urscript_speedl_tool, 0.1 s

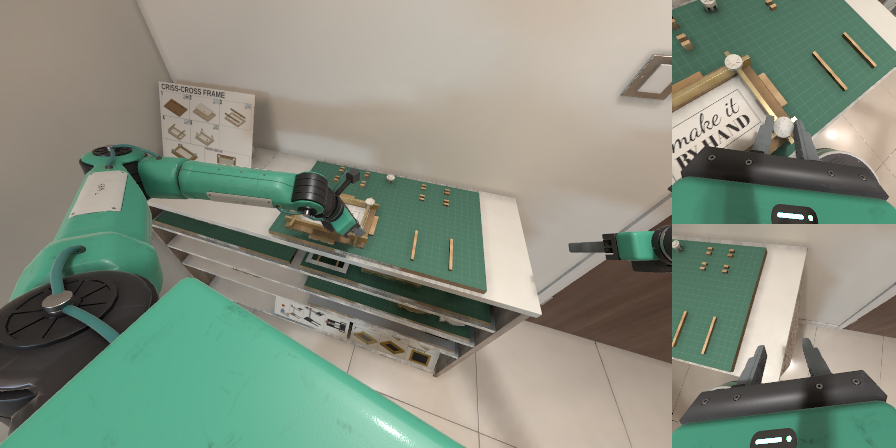R 540 412 308, -2 82 57, 100 0 3, 52. L 58 496 440, 54 80 26, 43 1 -90, 29. Base. Camera 1377, 0 74 67, 100 0 0

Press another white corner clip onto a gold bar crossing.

speedl(in_tool([0.000, 0.000, 0.000, 0.00, 0.00, 0.00]), a=5) # right
rq_move(135) # right
speedl(in_tool([-0.012, 0.000, 0.016, 0.00, 0.00, 0.00]), a=5) # left
rq_move(209) # left
set_base([0.000, 0.000, 0.00])
